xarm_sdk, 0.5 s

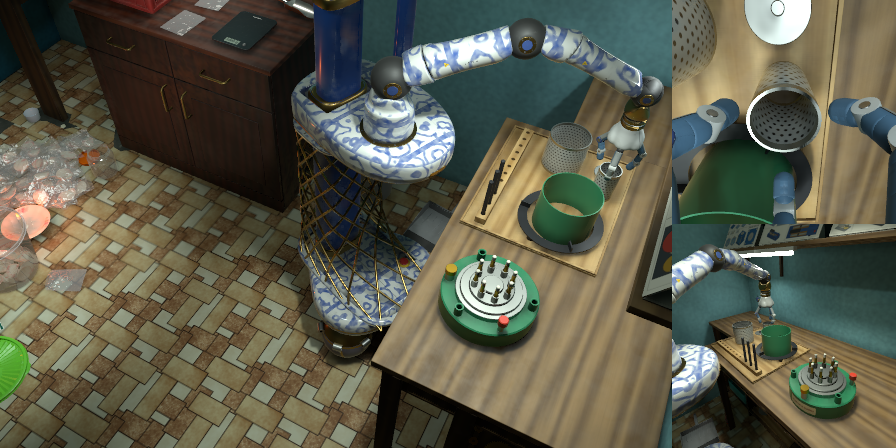R 521 418 129, 1 1 -100, 99 -16 0, 74, tips 0 -45 147, 39 22 147, -39 23 146. Base. Camera 1014 -939 1340, -51 40 -76, 62 78 0
arm.set_servo_cartesian([520.7, 418.4, 128.8, 179.8, -0.4, 80.9])
arm.set_gripper_position(444)
arm.move_thumb(0.0, -45.2, 146.5)
arm.move_index(39.0, 22.4, 146.5)
arm.move_middle(-39.1, 22.6, 146.4)
base.move(0.0, 0.0, 0.0)

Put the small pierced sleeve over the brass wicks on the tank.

arm.set_servo_cartesian([519.1, 424.3, 101.1, 179.7, -0.5, 80.8])
arm.set_gripper_position(386)
arm.move_thumb(0.0, -39.1, 146.5)
arm.move_index(35.0, 20.4, 146.5)
arm.move_middle(-35.1, 20.6, 146.4)
